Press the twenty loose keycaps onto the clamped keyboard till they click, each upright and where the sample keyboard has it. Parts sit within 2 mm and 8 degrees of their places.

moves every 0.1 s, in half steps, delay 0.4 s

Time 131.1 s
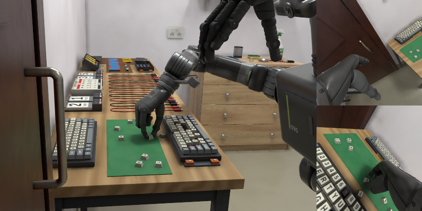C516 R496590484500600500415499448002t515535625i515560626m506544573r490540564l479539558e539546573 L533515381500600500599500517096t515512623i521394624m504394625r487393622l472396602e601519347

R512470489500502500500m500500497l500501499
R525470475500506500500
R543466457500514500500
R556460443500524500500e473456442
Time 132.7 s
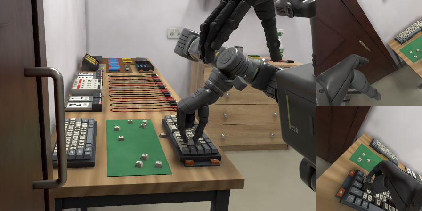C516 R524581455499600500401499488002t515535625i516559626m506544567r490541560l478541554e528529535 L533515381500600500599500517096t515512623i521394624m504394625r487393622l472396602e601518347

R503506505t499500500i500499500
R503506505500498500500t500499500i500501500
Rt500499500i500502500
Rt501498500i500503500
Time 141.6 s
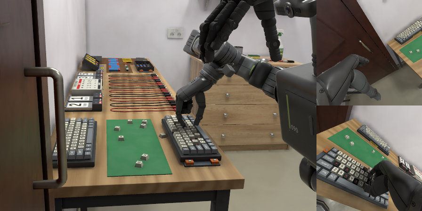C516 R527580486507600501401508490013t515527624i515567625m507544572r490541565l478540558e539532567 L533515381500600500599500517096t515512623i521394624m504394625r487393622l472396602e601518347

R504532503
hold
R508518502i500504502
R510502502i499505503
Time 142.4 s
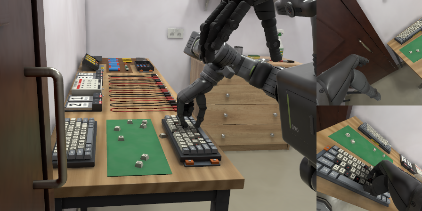C516 R527582487508600500401508490010t515528624i515563624m507544574r490540566l479539560e538533568 L533515381500600500599500517096t515512623i521394624m504394625r487393622l472396602e601519346

hold
Ri500498499
hold
R500496504
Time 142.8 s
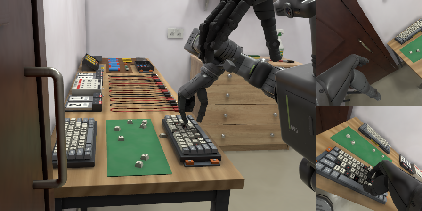C516 R528578486510600501401510490013t515528624i515568627m507544574r490540566l479539560e539530568 L533515381500600500599500517096t515512623i521394624m504394625r487393622l472396602e601519347

R489490513501502502500
R471482527499506503500
R445482545498510505500
R425488563499514507500
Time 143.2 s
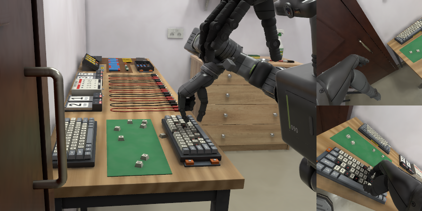C516 R528578486510599501401510490012t515528624i515565625m507544574r490540566l479539560e539530568 L533515381500600500599500517096t515512623i521394624m504394625r487393622l472396602e601519347

R414498573499518507500
R413504574499518507500e529522541
R412514572499518507500
R416522568502516508500
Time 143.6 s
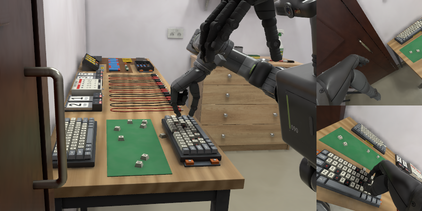C516 R518575494507600500400507496012t515528624i515565625m507544574r490540566l479539560e543533575 L533514381500600500599500517096t515512623i521394624m504394625r487393622l472396602e601519347

R427534562502514508500
R439540551501512506500
R462540532500508504500
R483534516
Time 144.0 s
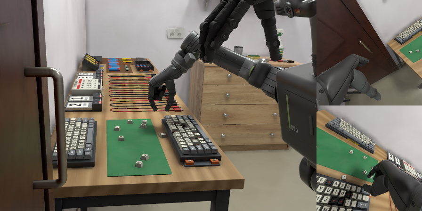C516 R502577507504600499400504507012t515528624i515565625m507544574r490540566l479539560e547537581 L533514381500600500599500517096t515512623i521394624m504394625r487393622l472396602e601518347

R496520505
hold
hold
hold
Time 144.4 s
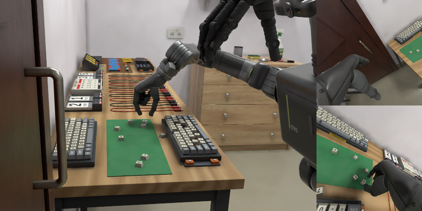C516 R491585516500600500401500514012t515528624i515565625m507544574r490540566l479539560e549543584 L533515381500600500599500517096t515512623i521394624m504394625r487393622l472396602e601518347

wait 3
R502496499
hold
R502498499
hold
hold
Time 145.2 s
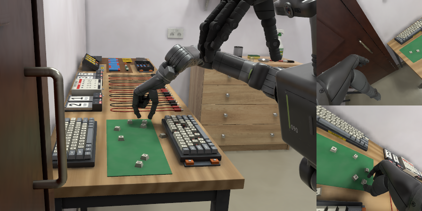C516 R490586516500600500401500514012t515528624i515565625m507544574r490540566l479539560e549544585 L533514381500600500599500517096t515512623i521394624m504394625r487393622l472396602e601518347

R503514501500504500500t500505500i501495500
R501530502
R501528502500504500500t500505500i501495500
Rt499505500i500495500
Ri500495500
Rt500502499i500497499
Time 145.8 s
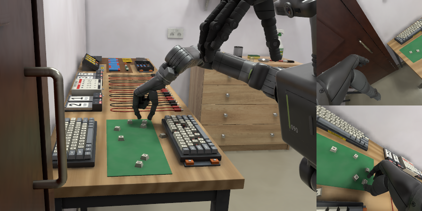C516 R490588516500600500401500515008t515531625i515562626m507544574r490540566l479539560e549544584 L533514381500600500599500517096t515512623i521394624m504394625r487393622l472396602e601518347

Rt501505498i501494498m500500498r500501498l500500498 L501498502
Rt501506498m500500497r500500497
Rt501507498i501494498m500500497r500500497l501500497
R504500500i501494498m500500497r500500497
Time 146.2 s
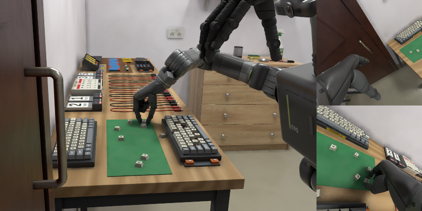C516 R490590516499600500401500516004t515533625i516559626m507544574r490540566l479539560e548545584 L533514381500600500599500517096t515512623i521394624m504394625r487393622l472396602e601518347

R503490501m500500497l500501498
R504478500
R512472489t500506499m500500497r500501498l500501498e497484495
R523476474500498500500e490482485
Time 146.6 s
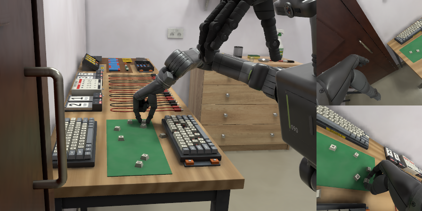C516 R490590516499600500401499516003t515534624i516559626m507544571r490540563l479539557e548545584 L533515381500600500599500517096t515512623i521394624m504394625r487393622l472396602e601518347

R538474452500496500500e481474474
R548468433500492500500
R558468421500488500500
R565472413500484500500
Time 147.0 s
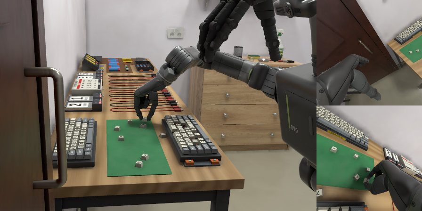C516 R492587514500600500401500516003t515534624i516559625m507544568r490541560l479540555e548544584 L533514381500600500599500517096t515512623i521394624m504394625r487393622l472396602e601518347

R569484409500480500500
R571492408500478500500e463472436
R571498408499478498500e464472429
R569498409499480498500e465474421
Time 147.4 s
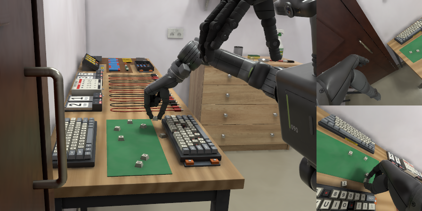C516 R501582501500600500400500510003t515534625i516559625m507544567r490541560l479540554e544539578 L533514381500600500599500517096t515512623i521394624m504394625r487393622l472396602e601518347

R566500412499484498500e466478412
R559498420500488500500
R544500442
R528504464
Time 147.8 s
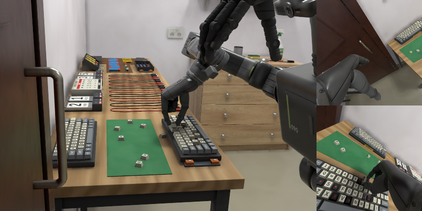C516 R515580482500600500400500495003t515534625i516559625m507544567r490541560l479540554e537533565 L533515381500600500599500517096t515512623i521394624m504394625r487393622l472396602e601518347

R514502483
hold
hold
hold
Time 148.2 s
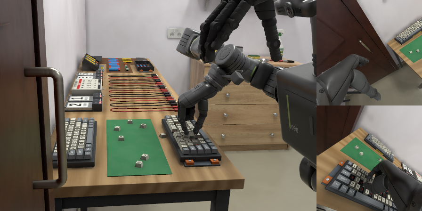C516 R526581467500600501401500488003t515534625i516559625m507544567r490541560l479540554e530529547 L533515380500600500599500517096t515512623i521394624m504394625r487393622l472396602e601518347

hold
hold
R502500504
R500500504
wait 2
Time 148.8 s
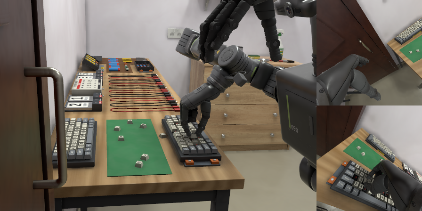C516 R527581466500600500401500488003t515534625i516559625m507544567r490541560l479540554e530529546 L533515381500600500599500517096t515512623i521394624m504394625r487393622l472396602e601518347

hold
R504502503t501503499i501497499
R505504502t499500500i500499500
Rt500499500i500501500
Rt500498500i500502500
R501500502t500498500i499503500
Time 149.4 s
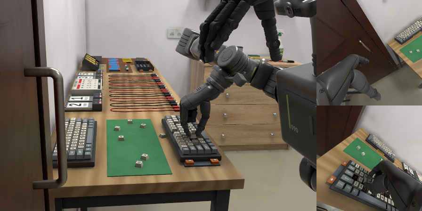C516 R526581467500600500401500488003t515534625i516559625m507544567r490541560l479540554e530529546 L533515381500600500599500517096t515512623i521394624m504394625r487393622l472396602e601518347

Rt500497500i499503500
Rt500495500i499506500m500500502r500500502l500500502
Rr500500503
Rt501496500i500505500m500500502r500500503
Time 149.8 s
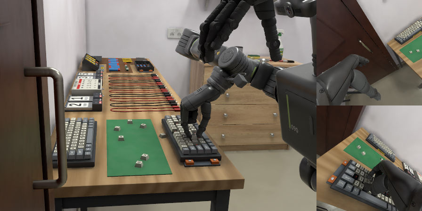C516 R527582467500600500401500488005t515532625i516560626m507544567r490541560l479540554e530529546 L533515381500600500599500517096t515512623i521394624m504394625r487393622l472396602e601518347

R506494503501500497500t501497500i500504500m499500502l500500502
R513488507500500491500m499500502r500500502
R518484508501500488500t500500499i499500500m500500502r500500502l500500502
R521490509501500486500t500502500i500498500m500500502r500500502
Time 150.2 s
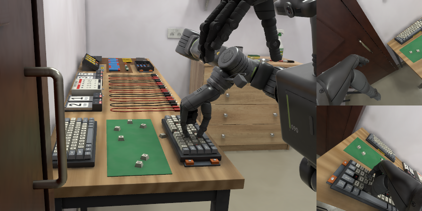C516 R527582466500600500401500488011t515529625i515564625m507544569r490541562l478540556e530529546 L533515381500600500599500517096t515512623i521394624m504394625r487393622l472396602e601518347

R517500507501500488500m500500502
R509510504i500498500m500500502r500499501l500499501
R504520503
R502528504m500500501l501499501
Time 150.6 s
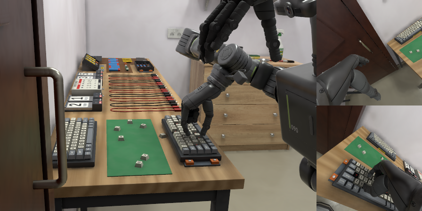C516 R529581467505600501401505489015t515526624i515568625m506544571r490541564l478540558e530529547 L533515381500600500599500517096t515512623i521394624m504394625r487393622l472396602e601518347

R504532503
hold
R506520503i499504502
R508502502i499505502e501496497
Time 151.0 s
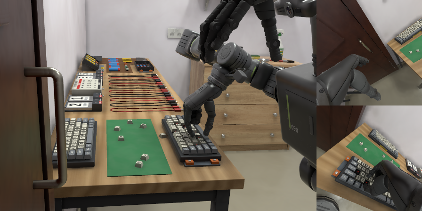C516 R531581468509600501401509489011t516528624i515564625m506544573r490540566l478540559e530530547 L533514381500600500599500517096t515512623i521394624m504394625r487393622l472396602e601518347

R508486502i499506503e504486500
R506472503i499506502e504482500
R505468504e507484505
Ri500499499
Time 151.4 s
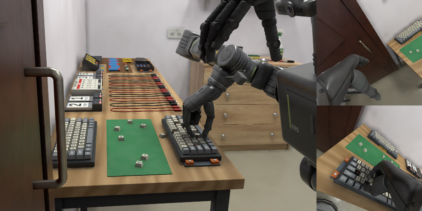C516 R530582468507600500401507489010t516528625i516562624m506544574r490540566l479539560e530531547 L533515381500600500599500517096t515512623i521394624m504394625r487393622l472396602e601518347

R501492502i500497499
hold
hold
R488490495500488500500
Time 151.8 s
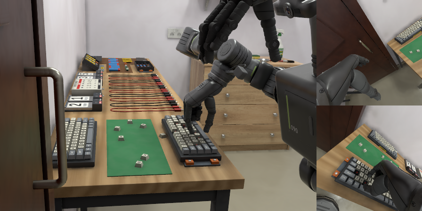C516 R531578468510600501401510489013t516528625i515568627m506544574r490540566l479539560e531528547 L533515381500600500599500517096t515512623i521394624m504394625r487393622l472396602e601518347

R472482486499474503500
R444482471498454505500
R422488460497438506500
R410498455497430506500
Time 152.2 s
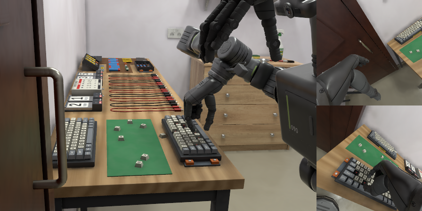C516 R531578468510600501401510489012t516528625i515566626m506544574r490540566l479539560e531527547 L533515381500600500599500517096t515512623i521394624m504394625r487393622l472396602e601518347

R409506453495428507500e488546502
R409514453495428507500e486548494
R413522456492430506500e483554486
R425536461494438506500e481558478
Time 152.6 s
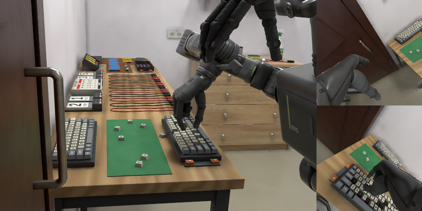C516 R521575462507600503408508461012t516528625i515565626m506544574r490540566l479539560e530532550 L533514381500600500599500517096t515512623i521394624m504394625r487393622l472396602e601518347

R439542471493450504500e485552476
R463542481495468503500
R482532492496484502500
R499520498
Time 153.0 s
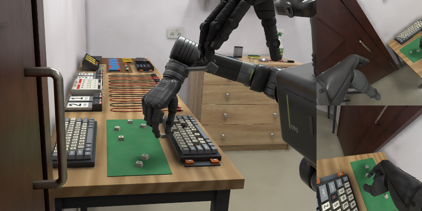C516 R503578453502600503437504422012t516528625i515565626m506544574r490540566l479539560e527541548 L533515381500600500599500517096t515512623i521394624m504394625r487393622l472396602e601518347

hold
hold
R501498502
hold
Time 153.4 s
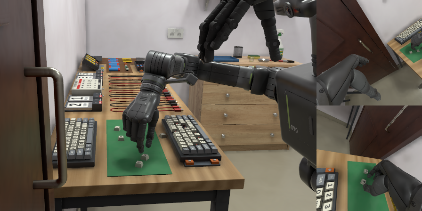C516 R494586448500600500458500409012t516528625i515565626m506544574r490540566l479539560e525549545 L533514381500600500599500517096t515512623i521394624m504394625r487393622l472396602e601518347

R501506502t500505500i501494500
R501522502500504500500
R502526504t500505500i501494500
R502516504t499505500i500494500
Rt499501500i500497500
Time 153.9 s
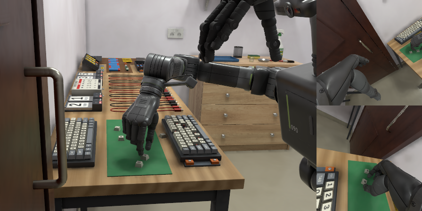C516 R494587448500600500458500409011t516528625i515565626m506544574r490540566l479539560e525550545 L533515381500600500599500517096t515512623i521394624m504394625r487393622l472396602e601518347

R501502502t500504498i501495498m500499499r500501499l500500499
Rt501505498i501495498m500500497r500500497l500500497
Rt501508498i501493498
Rm500500497r500500497l500500497
